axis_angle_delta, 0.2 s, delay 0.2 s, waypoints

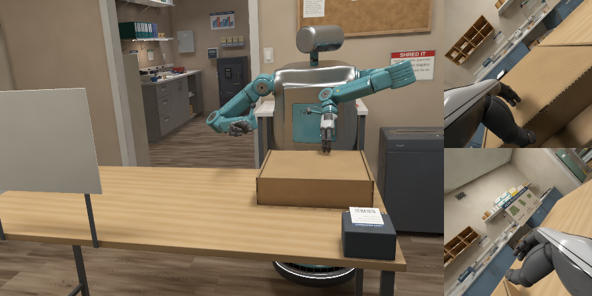R 493 -261 203, 83 56 0, 56 -83 0, 30, tips 15 24 124, 21 69 126, 4 69 125. L 425 49 114, 15 0 -99, -99 -1 -15, 66, tips 15 -6 125, 21 -87 125, 4 -87 125. Base. Camera 1906 21 536, -93 -25 -27, -24 97 -7

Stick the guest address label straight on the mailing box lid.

right position: -0.1 0.0 0.1; gripper: 3.0; thumb: 0.0 -0.1 0.0; index: 0.0 -0.2 0.0; middle: 0.0 -0.2 0.0
left position: 1.0 0.2 3.0; rotation: -0.13 0.99 0.05 0.7; gripper: 5.4; thumb: 0.1 -0.5 0.0; index: 0.0 0.6 0.0; middle: 0.0 0.6 0.0
base: 0.0 0.0 0.0
